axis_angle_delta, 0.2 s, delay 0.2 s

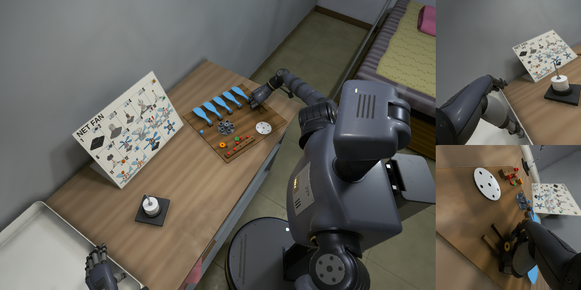R 220 -676 11, 31 -21 -93, 62 79 2, 17, tips 17 24 107, 17 69 108, 6 43 74, -10 40 66, -22 39 60. L 668 213 151, 16 -54 -82, -67 55 -50, 96, tips 15 12 123, 21 -106 124, 4 -106 125, -13 -107 122, -28 -104 102. Base. Camera 358 361 1088, 2 -57 -82, -99 -11 5

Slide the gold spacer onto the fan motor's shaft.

right position: 0.1 0.0 -0.8; thumb: -0.1 0.0 0.0; index: 0.0 0.0 -0.1; middle: 0.0 0.0 0.0; ring: 0.0 0.0 0.0; little: 0.0 0.0 0.0
left position: 0.0 0.0 0.0
